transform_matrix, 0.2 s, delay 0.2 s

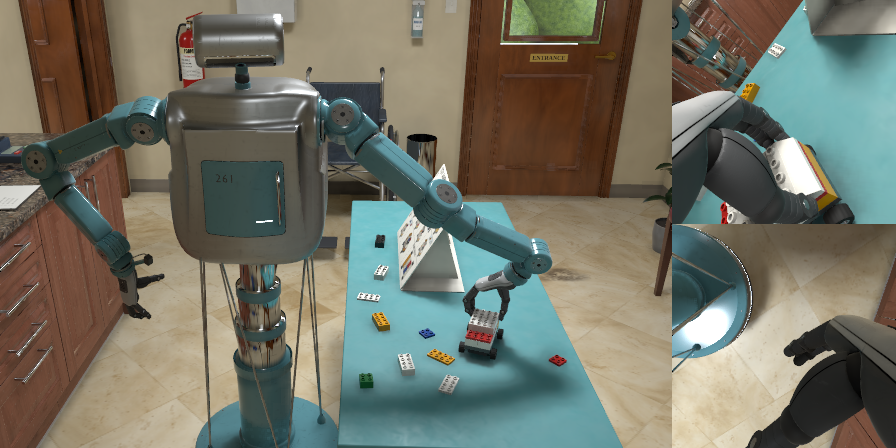R -4 -304 766, -73 41 -55, 45 -33 -83, 96, tips 15 -12 123, 21 106 124, 4 106 125. L 98 619 791, -1 0 -100, 34 94 -1, 57, tips 14 -12 125, 21 -84 125, 4 -84 125. Base. Camera 1617 286 1707, -92 -4 -40, -4 100 0
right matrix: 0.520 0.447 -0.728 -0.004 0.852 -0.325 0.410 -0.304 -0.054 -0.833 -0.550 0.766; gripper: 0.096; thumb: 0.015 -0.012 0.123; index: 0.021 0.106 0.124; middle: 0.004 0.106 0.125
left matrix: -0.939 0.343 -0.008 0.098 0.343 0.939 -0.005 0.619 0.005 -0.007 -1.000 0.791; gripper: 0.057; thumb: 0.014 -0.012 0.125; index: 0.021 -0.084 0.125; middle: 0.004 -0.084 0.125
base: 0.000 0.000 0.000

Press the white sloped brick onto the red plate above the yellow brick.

right matrix: 0.520 0.447 -0.728 -0.003 0.852 -0.327 0.408 -0.303 -0.056 -0.833 -0.551 0.767
left matrix: -0.939 0.343 -0.013 0.097 0.343 0.939 -0.007 0.621 0.010 -0.011 -1.000 0.788; gripper: 0.042; thumb: 0.018 -0.050 0.115; index: 0.020 -0.056 0.120; middle: 0.004 -0.070 0.122
